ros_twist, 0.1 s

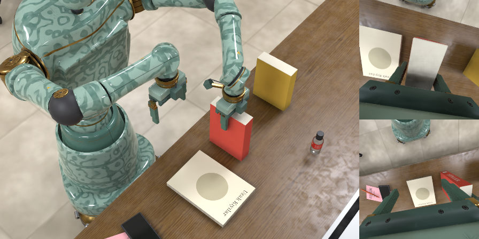R 475 2 263, 0 0 -100, 0 100 0, 110. L 601 154 153, -1 0 -100, 1 100 0, 60. Camera 1142 -648 1388, -43 44 -79, 75 66 -4

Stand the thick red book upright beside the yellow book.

right_twist: {linear: {x: 0.000, y: 0.000, z: 0.000}, angular: {x: 0.00, y: 0.00, z: 0.00}}
right_gripper: {position: 0.110}
left_twist: {linear: {x: 0.003, y: -0.005, z: 0.001}, angular: {x: 0.00, y: 0.00, z: 0.00}}
left_gripper: {position: 0.020}
